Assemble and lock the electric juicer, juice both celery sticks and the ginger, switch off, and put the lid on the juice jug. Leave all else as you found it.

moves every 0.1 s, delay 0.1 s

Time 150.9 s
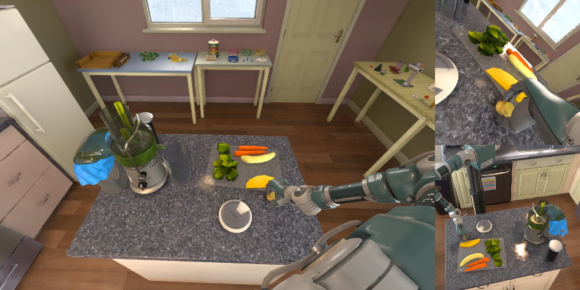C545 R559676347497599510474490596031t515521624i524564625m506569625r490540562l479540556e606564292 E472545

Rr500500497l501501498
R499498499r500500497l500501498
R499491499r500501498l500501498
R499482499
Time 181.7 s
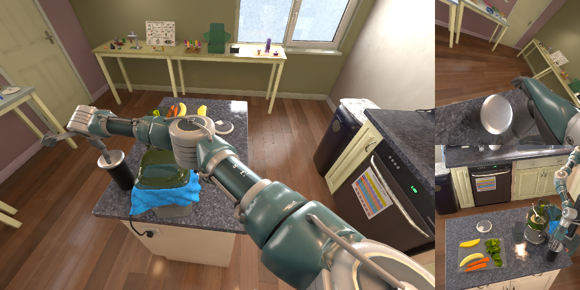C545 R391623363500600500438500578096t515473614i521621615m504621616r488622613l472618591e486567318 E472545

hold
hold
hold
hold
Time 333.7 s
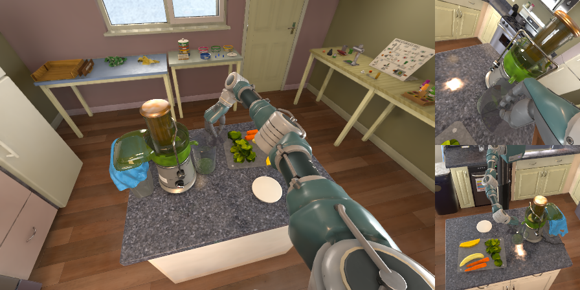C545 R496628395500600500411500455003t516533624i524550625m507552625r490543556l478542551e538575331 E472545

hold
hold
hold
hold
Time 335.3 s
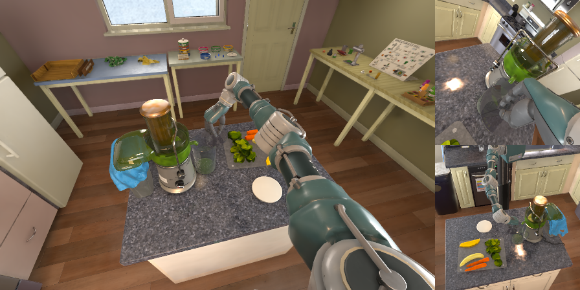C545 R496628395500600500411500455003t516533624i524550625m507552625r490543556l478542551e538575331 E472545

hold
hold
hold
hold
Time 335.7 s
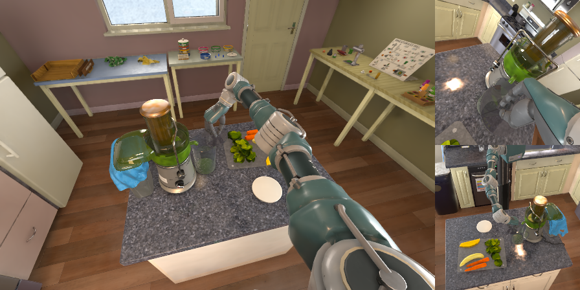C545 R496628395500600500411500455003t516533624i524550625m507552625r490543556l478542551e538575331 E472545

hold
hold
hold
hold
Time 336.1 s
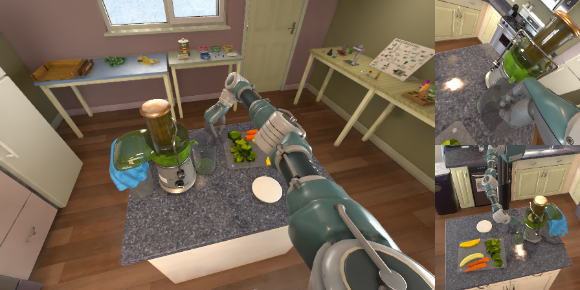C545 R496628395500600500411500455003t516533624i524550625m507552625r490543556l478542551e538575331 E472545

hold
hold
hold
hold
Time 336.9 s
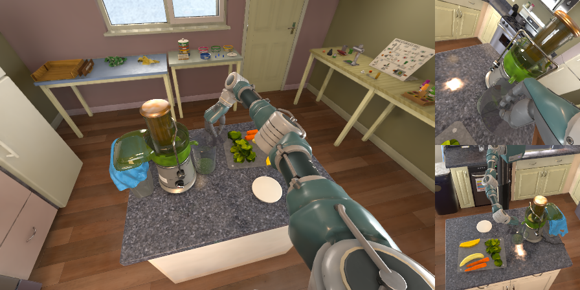C545 R496628395500600500411500455003t516533624i524550625m507552625r490543556l478542551e538575331 E472545

hold
hold
hold
hold
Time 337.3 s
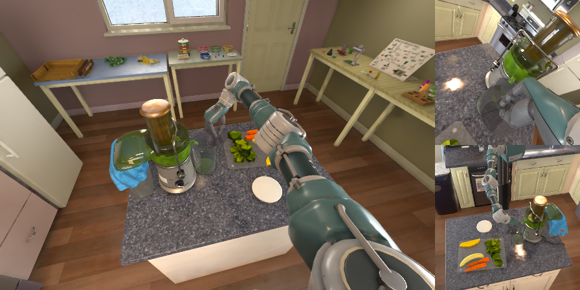C545 R496628395500600500411500455003t516533624i524550625m507552625r490543556l478542551e538575331 E472545

hold
hold
hold
hold
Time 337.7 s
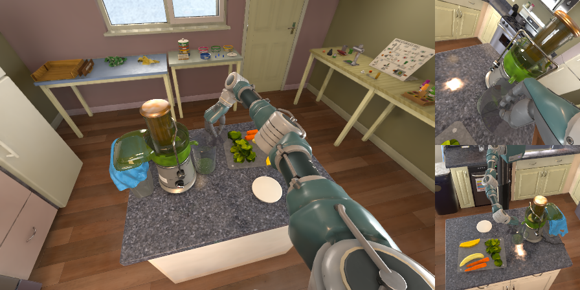C545 R496628395500600500411500455003t516533624i524550625m507552625r490543556l478542551e538575331 E472545

hold
hold
R495499495
R491500493
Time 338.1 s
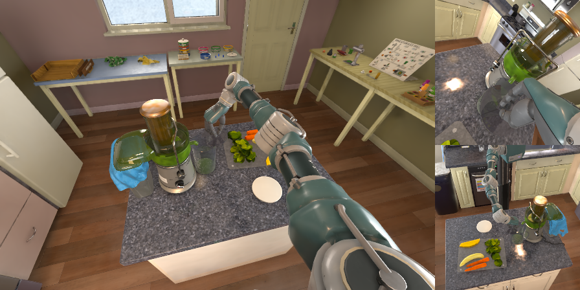C545 R496628395500600500411500455003t516533624i524550625m507552625r490543556l478542551e538575331 E472545

R487500491
R487500491500500501500
R486500492
R486500492
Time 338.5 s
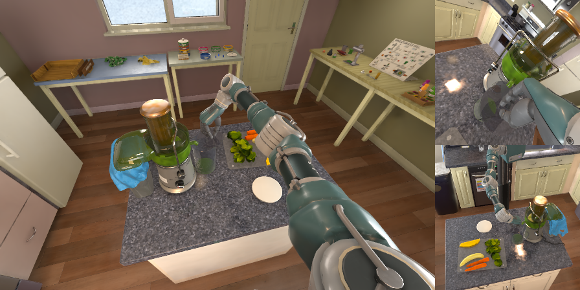C545 R491629393499600499411499455003t516533624i524550625m507552625r490543556l478542551e538577331 E472545

R486500491e497499501
R487500491500500501500
R490501493
R492502495
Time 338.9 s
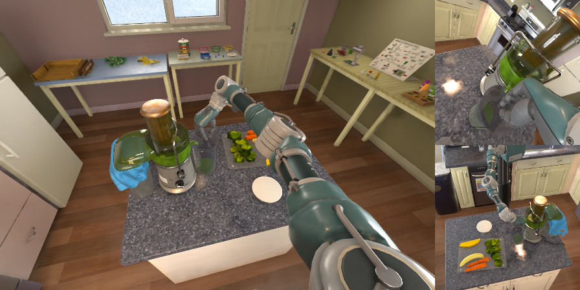C545 R486629391499600499411499455003t516533624i524550625m507552625r490543556l478542551e538578331 E472545

R495503496
R498504497
hold
hold
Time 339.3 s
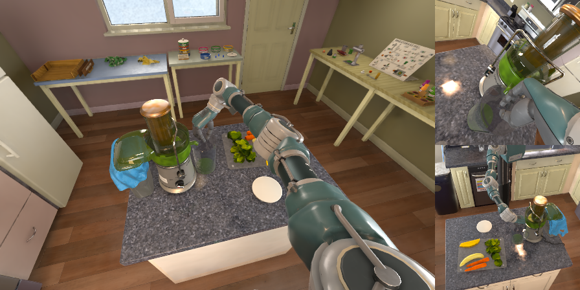C545 R484631390498600499411498455003t516533624i524550625m507552625r490543556l478542551e538579330 E472545

hold
Rt502509498i498494498m500497499
Rt500501500i500499500m500500501
Rt500499500i500501500m500501500
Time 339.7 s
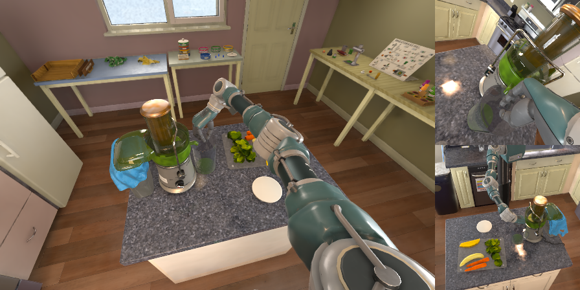C545 R484631390498600499411498455004t516532624i524550626m507552625r490543556l478542551e537579331 E472545

Rt500499499i500503500m500502499
Rt501499499i500504500m500503499
Rt501498500i500503500m500503500
Rt500497500i501510499m500507500r500498503l500498502
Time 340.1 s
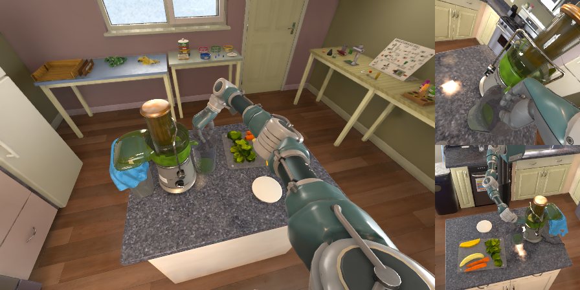C545 R484631390498600499411498455009t516530624i524552625m507555625r490543556l478542551e537579331 E472545

Rt499498500i501512499r500497504l500499503
Rt499501500i499511500m499505500r500498506l501498505
Ri499503501m499502501l500499504
Ri499499501r500499503l500500502
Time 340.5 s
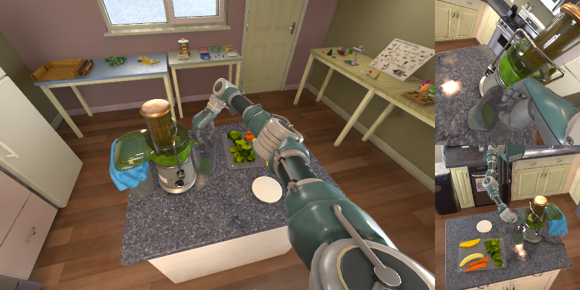C545 R484631390498600499411498455019t516528624i524564625m506561625r490540562l479540555e537579330 E472545

Rt499503500i500500501r500500504l500499504
Rt500506499i499498499m500497499l501499503
Rt502520494i499491497m500491496r500501500l501500500
Rt503530488i498486495m499486493r500500497l501500497
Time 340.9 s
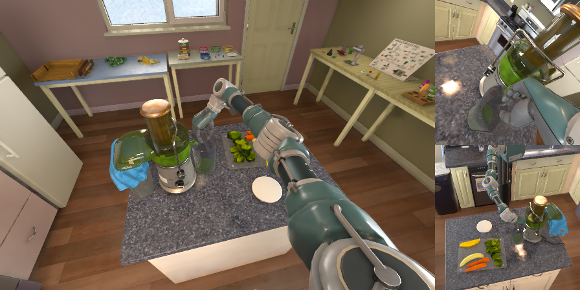C545 R484631390498600499411498455014t515532624i523562625m506560625r490540566l479539559e537579331 E472545

Rt502523490i499490496m499490495r500500497l501500497
Rt501514495i499494498m500492497r500500497l501500498
Rt500509497i499496499m500494498r500500497l500500498
R500499497501500498500t499503499i500499500m500497499l500500498
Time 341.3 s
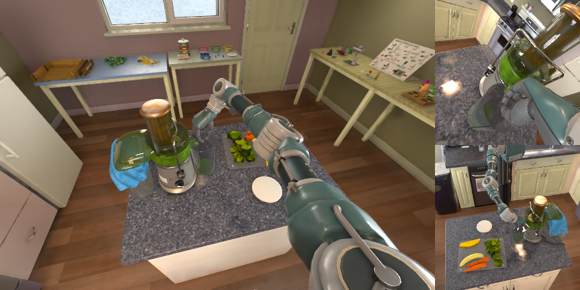C545 R484631390498600499411498455003t516539622i523558624m506557624r490540561l479539555e537579331 E472545

R500499497503500493500t499501500i500500501m500499500r500500497l500500498
R501497498506500489500t499499500i500501500m501500500l500501498
R501496498508500485500t499498500i500502500m500501500r500501498
R501497497507500486500t499500500i500500501m500499500r499502500l500501500
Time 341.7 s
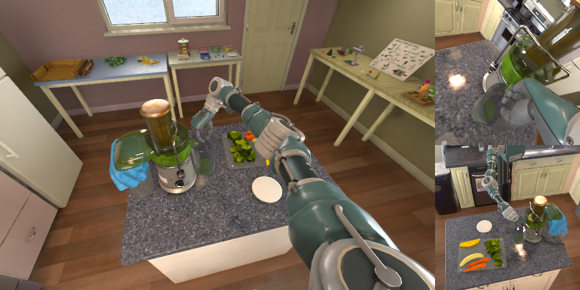C545 R485631390513599506412514455007t516536623i523559624m507558624r490540559l479540553e538578331 E472545

R501500497505500491500t500500501i500500501l500500501
R502504498503501496500t500496502i501502501m500503501r500499507l500499507
R502506498t500496501m500505501r500499507
R501508498500500499500m500505501
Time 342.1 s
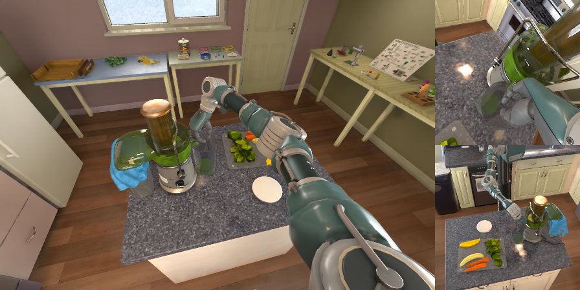C545 R486631390521597511413524457010t515534624i523560625m506560625r490540563l478539557e539578331 E472545

R501509498i500503500m500502500
hold
Ri500504501m500501501
R500500499500500500500
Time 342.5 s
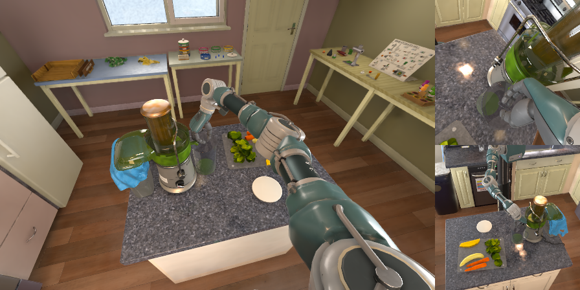C545 R486632391521597511413524457013t515533624i523559624m506561624r490540566l478539560e539578331 E472545

Ri501505502
hold
Ri501504502m500501501
hold
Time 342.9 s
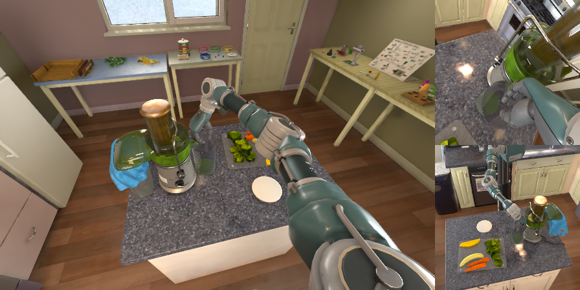C545 R485632391521597511413524457014t515533624i524561625m506562625r490540566l478539560e538578331 E472545

hold
R500503498m500501500
R500505498
R500507498i501505501
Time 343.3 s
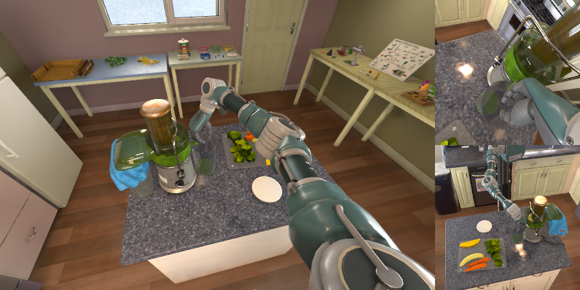C545 R485632391521597511413524457014t515532624i524560625m506562626r490540566l478539560e538578331 E472545

R500509498
R500510498
R501511499i501508502
R501511499i501509502
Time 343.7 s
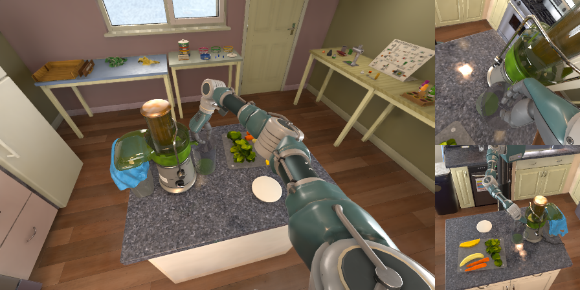C545 R485633391521597511413524457011t515532624i523558624m506560625r490540566l478539560e538578332 E472545

Ri501510503
Ri501511503m501504501
Ri501513504m501505502
hold
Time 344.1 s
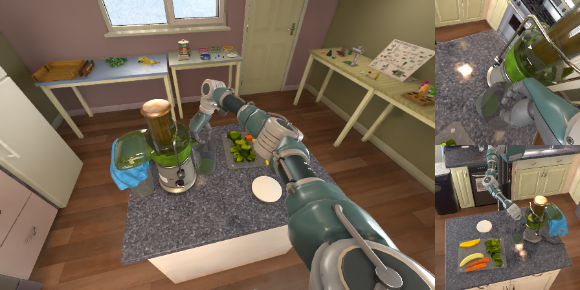C545 R485633391521597511413523457011t515532624i523557624m506560624r490540566l478539560e537578332 E472545

R502511499i502514504m501505502
R501512499i502515503m501505502
hold
Ri502516504m500505503
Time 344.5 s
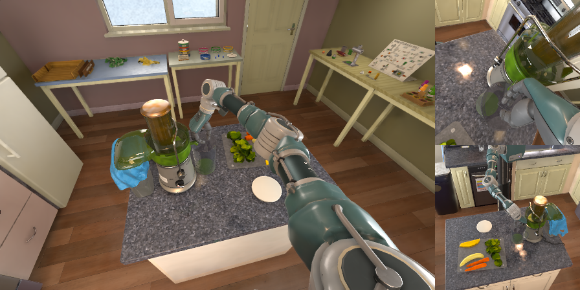C545 R485633391521597511413523457012t515532624i523558624m507560624r490540566l478539560e537578332 E472545

R501512499i502517504
Rm500506503
R501512499i503518504
R502505499i503519504
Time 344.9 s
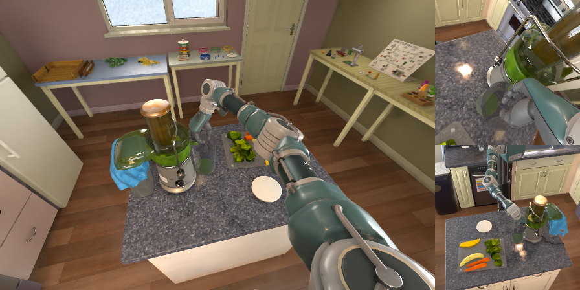C545 R485633392520597511413523457012t515532624i523558624m506561625r490540566l478539560e537578332 E472545

R503497500t500498500i503520504m500507503
R506484501i503519503
R511472501t500498500i502516501m500502500
R518465502t500497500i499500499m500500498
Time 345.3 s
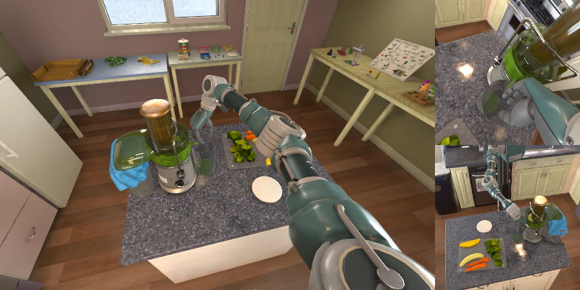C545 R487628391522597511413524457026t515531624i526577628m506568628r490540566l478539560e539577331 E472545

R522466504t500498500i498489498m500497498
R519475504t500494500i498492498m500502499
R511483502t500497500i499494498m500501499
R507488501t500493500i500503499m500506500
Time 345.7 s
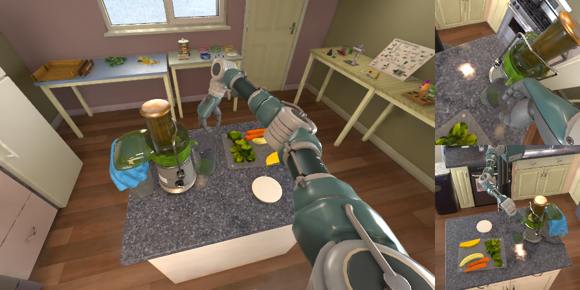C545 R495616394521597511413524457027t515527624i524569626m506567625r490540566l478539560e543571332 E472545

R506488501t500497500i500501500m500502500
R507488500t500493500i500506500m500507500
R507488500t500498500i500502500m500502500
R507488500t500494500i500507500m500507500
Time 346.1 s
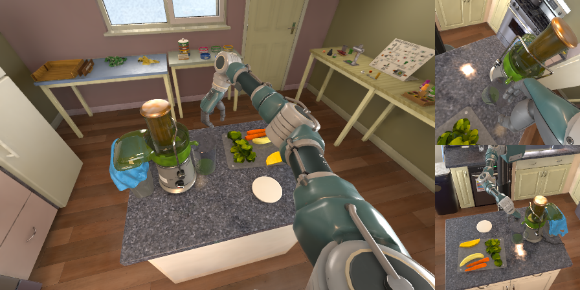C545 R498611395521597511413524457037t515521624i524573625m506573625r490540566l478539560e544569332 E472545

R506488500t500498500i500502500m500502500
R506488500t500493500i500506500m500506500
R506488500t500498500i500501500m500501500
R507489500t500494500i500506500m500506500
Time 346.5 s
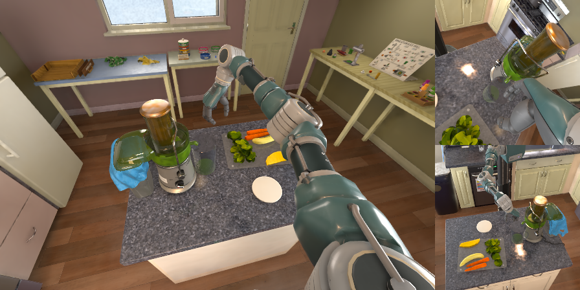C545 R501607396521597511413524457048t514515624i524578625m506578625r490540566l478539560e544566332 E472545

R506490500t501493500i500507500m500507500
R503493499
hold
Rt500499500
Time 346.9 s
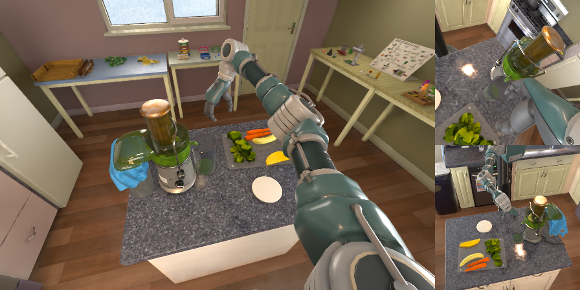C545 R503603397521597511413524457061t515509624i524585625m507585625r490540566l478539560e545564333 E472545

hold
hold
hold
hold
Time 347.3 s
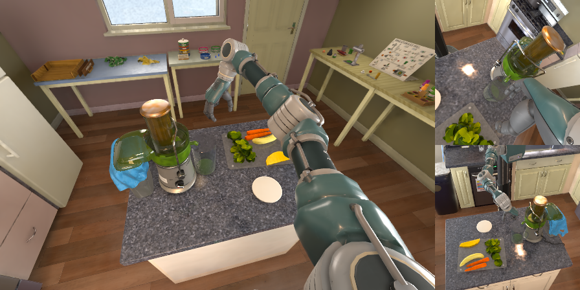C545 R503603397521597511413524457062t515508624i524585625m507585625r490540566l478539560e545564333 E472545

hold
R500500498
R500500499
hold
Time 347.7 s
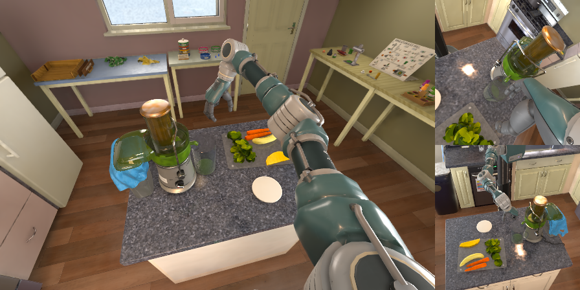C545 R503603397521597511413524457062t515508624i524585625m507585625r490540566l478539560e544564333 E472545

hold
hold
hold
hold
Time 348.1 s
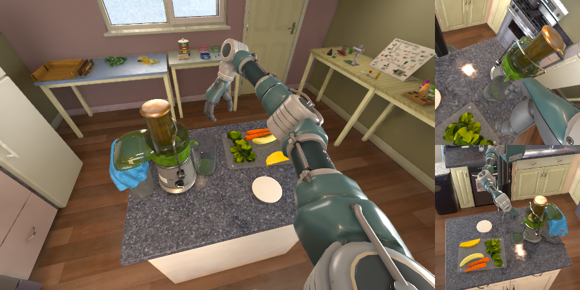C545 R503603397521597511413524457062t515508624i524585625m507585625r490540566l478539560e544564333 E472545

hold
hold
hold
hold
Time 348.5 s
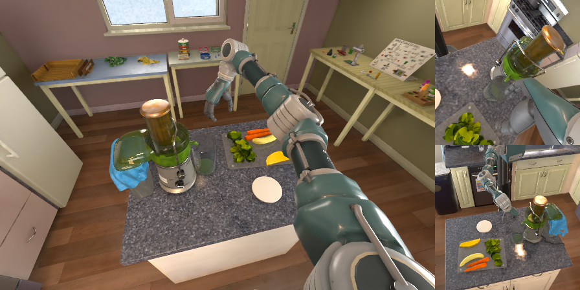C545 R503603397521597511413524457062t515508624i524585625m507585625r490540566l478539560e544564333 E472545

hold
hold
hold
hold
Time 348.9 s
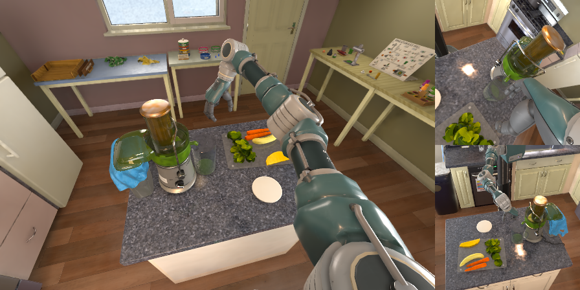C545 R503603397521597511413524457062t515508624i524585625m507585625r490540566l478539560e544564333 E472545

hold
hold
hold
hold
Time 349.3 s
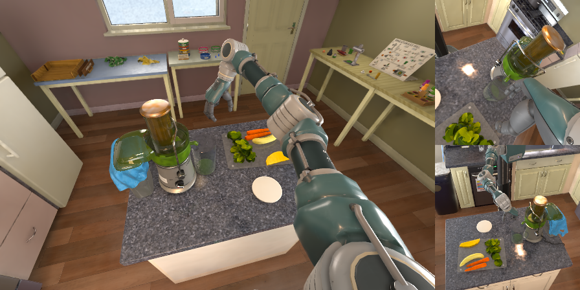C545 R503603397521597511413524457062t515508624i524585625m507585625r490540566l478539560e544564333 E472545

done
